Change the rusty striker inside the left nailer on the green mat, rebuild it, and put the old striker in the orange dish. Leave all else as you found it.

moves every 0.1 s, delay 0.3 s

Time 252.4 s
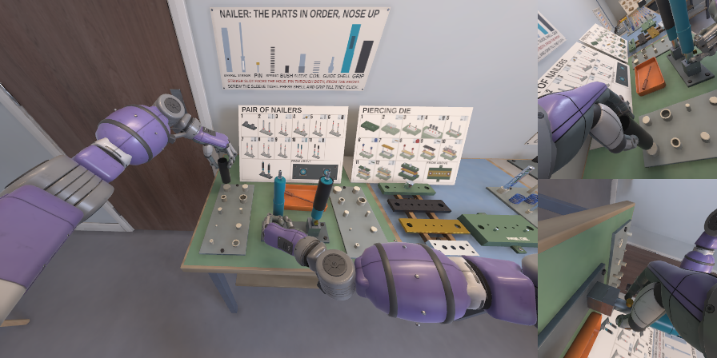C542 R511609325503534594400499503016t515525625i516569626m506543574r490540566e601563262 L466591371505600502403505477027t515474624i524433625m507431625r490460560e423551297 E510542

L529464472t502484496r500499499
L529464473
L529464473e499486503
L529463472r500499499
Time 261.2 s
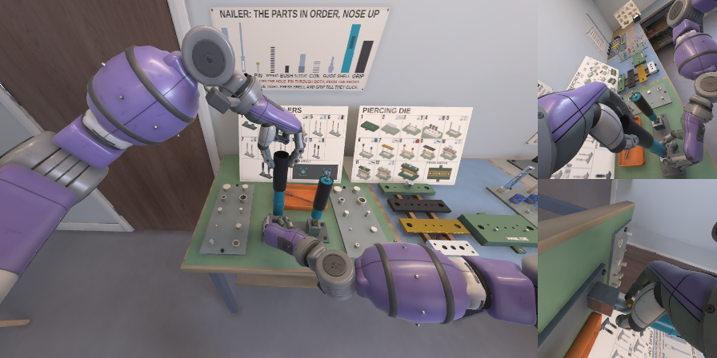C542 R511609325503534594400499503015t515526625i516569626m506543574r490540566e601563262 L511558326503600500403503477026t515474624i524434625m506432625r490457556e424543300 E510542

Rt500505500i500495500 L500529500e494512495
Rt500500499i500494500 L500528500e494511495
Rt501510497i501490497m500500499r500500499 L500521500
Rt502521492i503480492m500500497r500500497 L500514500
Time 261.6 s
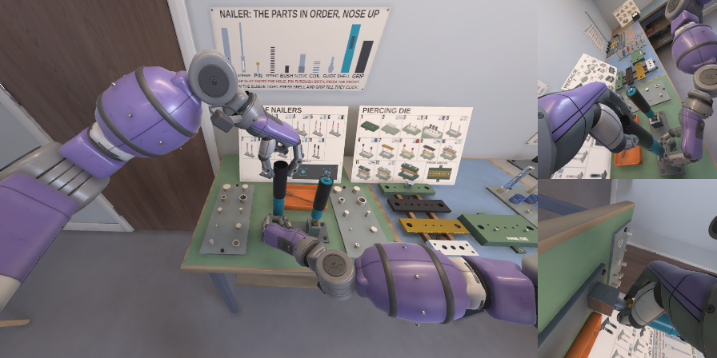C542 R511609325503534594400499503008t515531625i516564626m506543574r490540566e601563262 L511567326503600500403503477026t515474624i524434625m506432625r490457556e422547298 E510542

Rt503530488i505473487 L500511500
Ri505474488m500500497r500500497 L500511500
Rm500500497r500500497 L500511500
Rm500500497 L500513500
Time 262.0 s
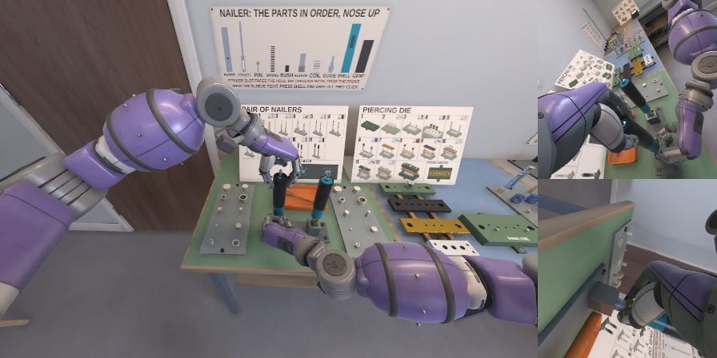C542 R511609325503534594400500503005t515532624i515561625m506543572r490540564e601563262 L511574326503600500403503477026t515474624i524434625m506432625r490457556e421550297 E510542

Rm500500497r500500497 L499513500
L499511500
Rm500500497r500501497 L499506501
R500501499 L499501501
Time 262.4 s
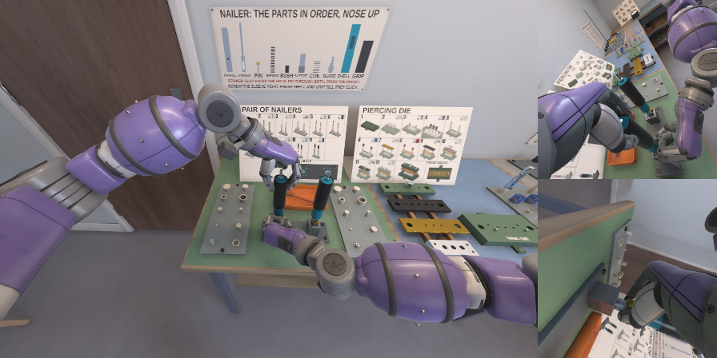C542 R512609326503534594400500503005t515533624i516561625m507544569r490540561e601563262 L512575326504600500403504477026t515474624i524434624m506432625r490457556e421551297 E510542

L499497501
R500502499m500500497r500501498 L500493500
L500493500
hold
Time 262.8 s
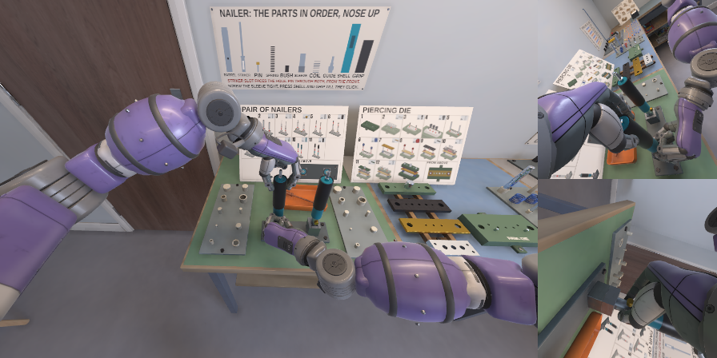C542 R511609326503534594400499503004t515533624i515561625m507544566r490541558e601563262 L511574326503600500403503477026t515474624i525434624m506432625r490457556e421550296 E510542

Rm500501499r500501499
hold
Rt503521492i503480492 Lt502477493i498510498m500510496
Rt501507498i501493498 Lt500492498i499503499m500504499
R500501497t500499500i500501500m500499500r500499501 L500495500t500501500i500499500m500499500
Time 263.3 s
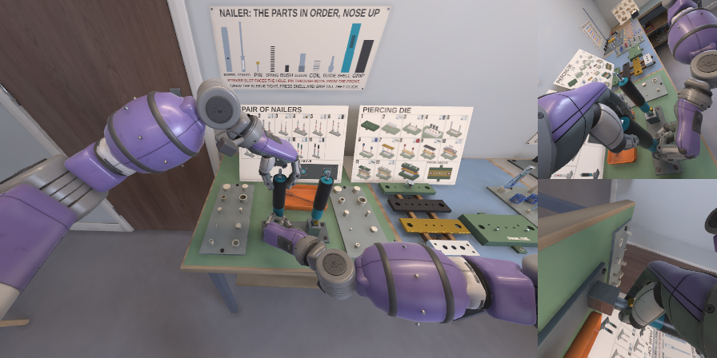C542 R511609326503534594400499503004t514533624i515561625m507545563r490543556e601563262 L511573326503600500403503477026t515474625i525434625m506432625r490457556e421550296 E510542

Rt500499500i500501500 L500495500t500501500m500499500
R500500499t500498500i500501500 L500495499t500501500i500498500m500498500
Rt500498500i500501500 L500495499t500502500i500498500m500498500
R500499499t501495500i500504500m500500502r500500501 L500490500500501500500t500506500i500494500m500495500r500501502
R500499495t501495500i500505500m500500505r500499505 L500480500t500511499i500489500m500490499r500501505
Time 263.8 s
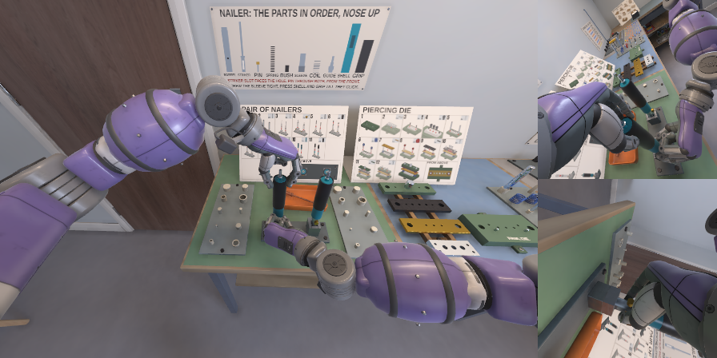C542 R512609325503534594400499503008t514531624i515564626m507544563r490542556e601563262 L511572326503600500403503477030t515477625i525432625m506430625r490457556e422549297 E510542

R500499491i500503500m499500508r500499505 L500470500501500499500t500508500i499491501m500492500r500501505
R499498485t501499500m499499507r500499506e502499498 L500466500i499495500r500501506
R499497482500500499500i500499500m500500505r500499505 L500467500501500499500r500501505
R499497483 L500474500r500501504
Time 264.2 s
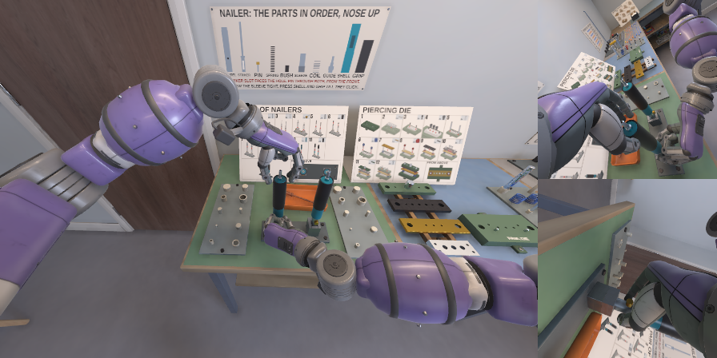C542 R511609324503534594400499503014t514526624i515568626m507544566r490541559e602563261 L511565326503600500403503477046t515484624i525424625m506423625r490458559e423546298 E510542

R500499488m500500502 L500484500t500499500
R500499493m500500502r500500501 L500492500r500500501
Lr500500501
R500500500m500501501
